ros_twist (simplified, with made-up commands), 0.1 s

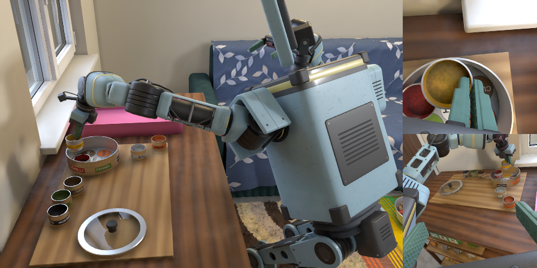R 365 -60 1196, 1 95 -30, 100 -3 -6, 110. L 623 601 941, 30 24 -92, 65 -76 1, 4. Base. Camera -640 995 1625, 70 -53 -48, -60 -80 1

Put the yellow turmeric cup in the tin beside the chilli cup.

right_twist: {linear: {x: 0.000, y: 0.000, z: 0.000}, angular: {x: 0.00, y: 0.00, z: 0.00}}
right_gripper: {position: 0.110}
left_twist: {linear: {x: 0.001, y: -0.003, z: -0.082}, angular: {x: 0.00, y: 0.00, z: 0.00}}
left_gripper: {position: 0.000}
cmd_vel: {linear: {x: 0.000, y: 0.000}, angular: {z: 0.00}}
